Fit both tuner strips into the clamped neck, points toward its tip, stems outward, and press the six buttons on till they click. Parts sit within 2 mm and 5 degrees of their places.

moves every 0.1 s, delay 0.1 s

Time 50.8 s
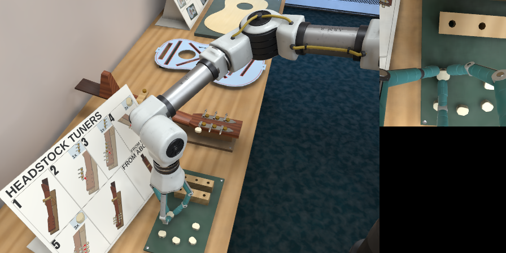C544 R485702376500600500573500431013t500488698i511507699m488506699e544604437

R514454525500501500500
R522458544500502500500
R530468559500503500500e541477549
R535481568500503499500
R537489572500503499500
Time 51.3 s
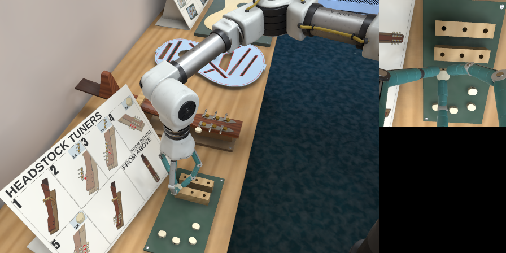C544 R492687391499600500571501430013t500488698i511507699m488506699e552595449

R538496573500503499500
R537498573500503499500
R535499572500503500500
R532500568500503500500
R526501557e547497522
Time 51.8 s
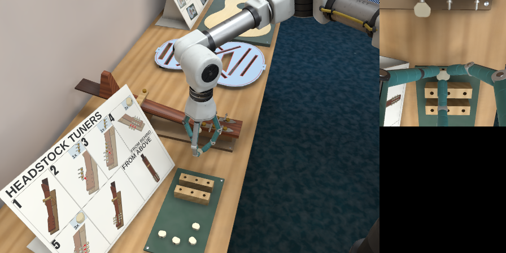C544 R507686421499600499568500427013t500488698i511507699m488506699e576591468

R519501545501501499500e535497515
R511500527e520498508
R505500513e510499504
R502499504
hold
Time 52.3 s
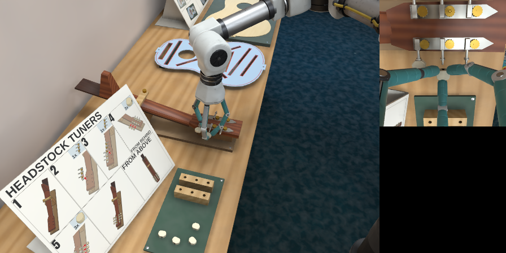C544 R513687435500600500567500426013t500488698i511507699m488506699e590591474

hold
hold
R500499499500499499500
R500500501500499498500
R501500502
R502500504
